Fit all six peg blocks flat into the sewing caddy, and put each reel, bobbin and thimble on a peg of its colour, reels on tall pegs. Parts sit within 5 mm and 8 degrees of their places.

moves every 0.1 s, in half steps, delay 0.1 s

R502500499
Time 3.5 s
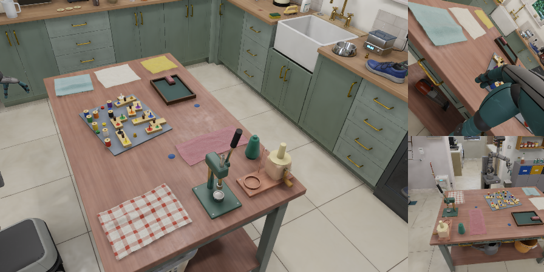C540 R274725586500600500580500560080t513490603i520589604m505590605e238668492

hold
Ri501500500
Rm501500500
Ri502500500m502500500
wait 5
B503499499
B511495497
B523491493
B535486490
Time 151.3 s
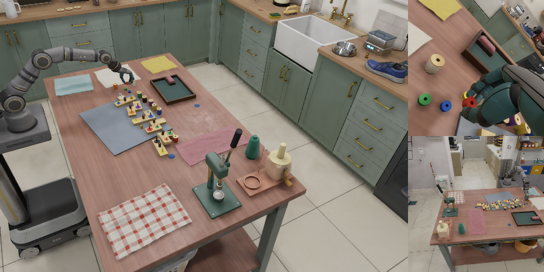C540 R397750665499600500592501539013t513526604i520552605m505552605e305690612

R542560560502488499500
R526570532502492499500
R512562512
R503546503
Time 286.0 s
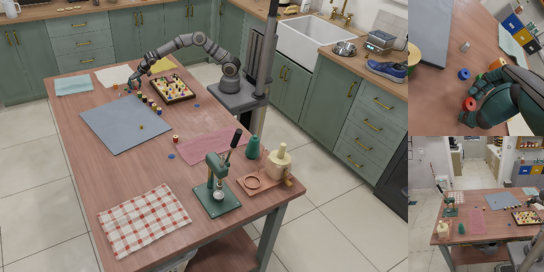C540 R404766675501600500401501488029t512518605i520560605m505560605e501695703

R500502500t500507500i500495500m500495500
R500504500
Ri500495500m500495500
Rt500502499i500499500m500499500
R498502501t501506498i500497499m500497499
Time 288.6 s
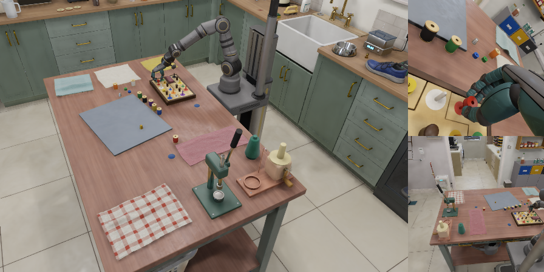C540 R440754679500600500401500488014t513527604i520553605m505554605e534672702

Rt500504499
hold
hold
R498504501503500501500
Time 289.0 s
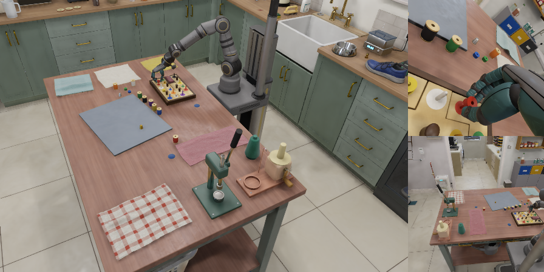C540 R440755679500600500401500488014t513527604i520553605m505554605e534672702

R498506501505500502500
R499508498505500502500
R499508498
R500510500
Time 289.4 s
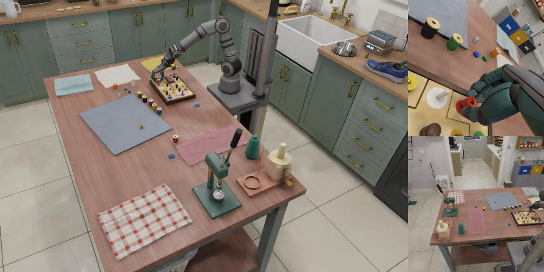C540 R440756679499600503401499488014t513527604i520553605m505554605e533672701

R498512501
R498512501
R499512498
R500512500
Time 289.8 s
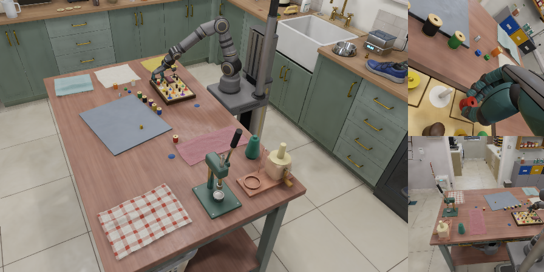C540 R440758679499600503401499488014t513526604i520553605m505554605e532672701

R500510500
hold
R500504500
Rt501505499
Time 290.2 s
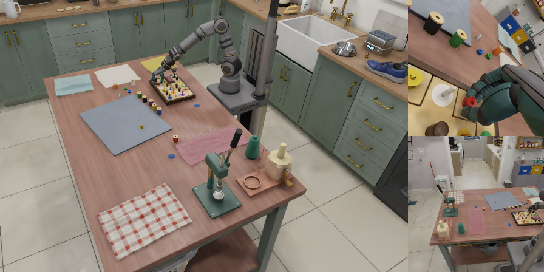C540 R440759679499600503401499488014t512527604i520553605m505554605e532672701

Rt501506499m500497499
R498500501t501507498i499497499
hold
hold
hold
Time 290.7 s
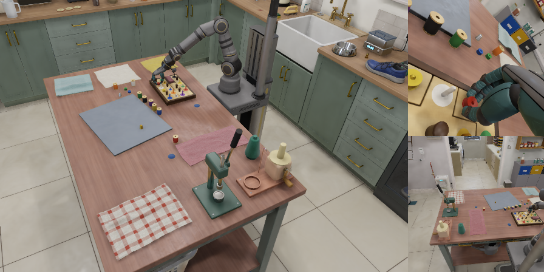C540 R440759679499600503401499488014t512527604i520553605m505554605e532672701

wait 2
R498498501t500503499i500498499m500498499
R498496501t499500500i500499500m500499500
Rt500499500i500501500m500501500
R500498500t500499500i500502500m500502500
